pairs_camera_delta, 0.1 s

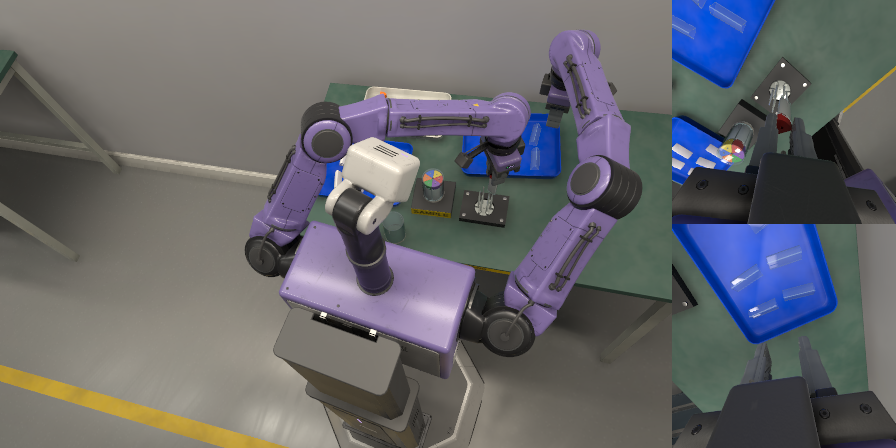R 511 -253 1280, 17 44 88, 39 -85 35, 34. L 350 -108 1209, 16 43 89, 26 85 -46, 18. Base. Camera 1257, -17 -44 -88

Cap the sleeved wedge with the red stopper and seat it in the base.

R: position x=+0 y=+0 z=+0 | L: position x=+0 y=+1 z=+2 rotation rx=-0.2 ry=+0.3 rz=-0.1 grip=-8 | base forward=+0 left=+0 turn_left=+0.0
